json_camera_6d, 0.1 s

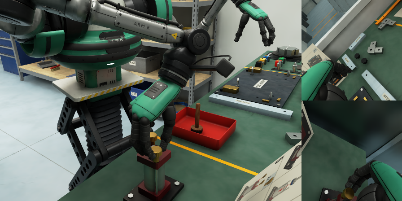R 9 96 506, 3 91 40, -81 26 -53, 18, tips 15 28 124, 23 62 126, 6 61 125, -10 42 56, -22 41 51. L 367 -218 924, 3 92 40, -66 -28 70, 96, tips 15 12 123, 21 -106 124, 4 -106 125, -12 -107 122, -28 -104 102. Base. Camera 435, -2 -92 -40
{"right": {"position": [0.009, 0.096, 0.506], "rotation": [0.591, 0.309, -0.745, -0.806, 0.261, -0.531], "gripper": 0.018, "thumb": [0.015, 0.028, 0.124], "index": [0.023, 0.062, 0.126], "middle": [0.006, 0.061, 0.125], "ring": [-0.010, 0.042, 0.056], "little": [-0.022, 0.041, 0.051]}, "left": {"position": [0.367, -0.218, 0.924], "rotation": [-0.753, 0.280, -0.596, -0.658, -0.282, 0.698], "gripper": 0.096, "thumb": [0.015, 0.012, 0.123], "index": [0.021, -0.106, 0.124], "middle": [0.004, -0.106, 0.125], "ring": [-0.012, -0.107, 0.122], "little": [-0.028, -0.104, 0.102]}, "base": [0.000, 0.000, 0.000]}

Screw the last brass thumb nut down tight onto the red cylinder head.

{"right": {"position": [0.010, 0.096, 0.507], "rotation": [0.321, 0.370, -0.872, -0.946, 0.155, -0.283], "gripper": 0.003, "thumb": [0.016, 0.039, 0.121], "index": [0.022, 0.055, 0.124], "middle": [0.006, 0.054, 0.123], "ring": [-0.011, 0.042, 0.056], "little": [-0.021, 0.041, 0.052]}, "left": {"position": [0.366, -0.217, 0.924], "rotation": [-0.753, 0.279, -0.596, -0.658, -0.282, 0.698], "gripper": 0.096, "thumb": [0.015, 0.012, 0.123], "index": [0.021, -0.106, 0.124], "middle": [0.004, -0.106, 0.125], "ring": [-0.012, -0.107, 0.122], "little": [-0.028, -0.104, 0.102]}, "base": [0.000, 0.000, 0.000]}
